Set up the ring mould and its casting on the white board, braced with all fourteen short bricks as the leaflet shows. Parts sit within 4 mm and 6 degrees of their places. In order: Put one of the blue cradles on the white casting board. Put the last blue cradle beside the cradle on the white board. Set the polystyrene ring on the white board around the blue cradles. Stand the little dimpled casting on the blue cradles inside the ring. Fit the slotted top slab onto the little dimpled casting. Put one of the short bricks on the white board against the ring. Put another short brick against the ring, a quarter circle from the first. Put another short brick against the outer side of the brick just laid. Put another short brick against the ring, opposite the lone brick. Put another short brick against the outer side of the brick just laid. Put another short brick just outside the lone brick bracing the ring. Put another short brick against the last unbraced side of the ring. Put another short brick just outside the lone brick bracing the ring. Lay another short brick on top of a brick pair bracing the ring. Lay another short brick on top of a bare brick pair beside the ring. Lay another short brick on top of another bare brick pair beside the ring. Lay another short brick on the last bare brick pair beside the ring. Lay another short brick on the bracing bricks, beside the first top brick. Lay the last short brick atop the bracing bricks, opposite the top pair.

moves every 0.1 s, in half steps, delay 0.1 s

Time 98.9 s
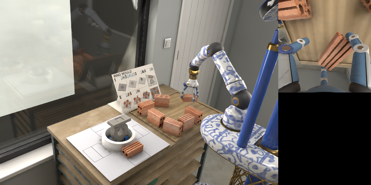C528 R613719664503598483483518597116t500446647i564532649m435533649e623610613

R437428431500454500500
R422456416500442500500
R414480409500436500500
R412494408500436500500
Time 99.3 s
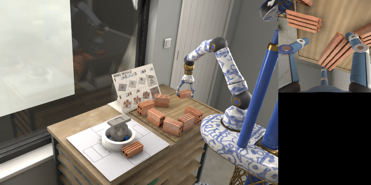C528 R599707649509599486451517585116t500446647i564532649m435533649e622599599

R410500408498436500500
R409500410498436500500
R407502413500436500500
R405500413500436502500
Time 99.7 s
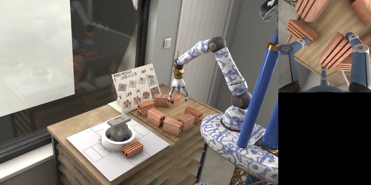C528 R581707630515598491417517554116t500446647i564532649m435533649e616596590

R405500413498438502500
R405500415498438502500
R404502417500438502500
R402500418500440502500
